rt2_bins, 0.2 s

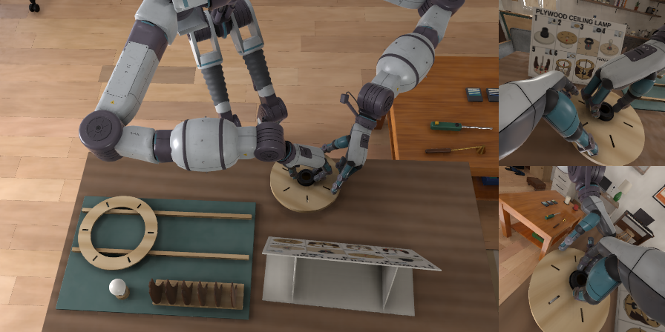R 645 -38 83, 0 -1 -100, 35 94 -1, 42, tips 21 27 153, 34 88 154, 8 90 154. L 660 32 80, -14 -63 -77, -98 21 0, 85, tips 22 13 152, 22 -130 153, 8 -54 93. Base. Camera 1276 -447 1394, -48 17 -86, 40 91 -4

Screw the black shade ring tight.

0 128 128 128 127 128 71 199 128 129 127 128 128 128 128 127 128 128 128 128 128 128 128 73 128 128 128 128 128 128 128 128 128 128 128 128
